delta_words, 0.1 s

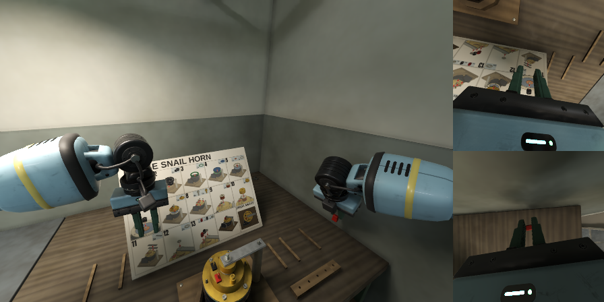R 370 379 434, 43 85 28, 54 0 -84, 14. L -198 326 317, -1 100 0, -92 -1 -39, 23. Base. Camera 465, 0 34 94, 100 0 0

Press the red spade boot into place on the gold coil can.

R left 30 up 51 away 22 ccw 12 close 14 L right 0 B500500500
